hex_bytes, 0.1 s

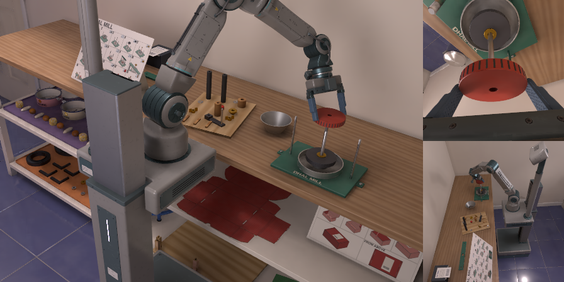R 412 713 1316, 22 84 -50, 91 1 41, 100. Base. Camera 929, 2 53 85, 100 -4 0

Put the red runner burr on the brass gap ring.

8057FB80F8008008002D4800800800
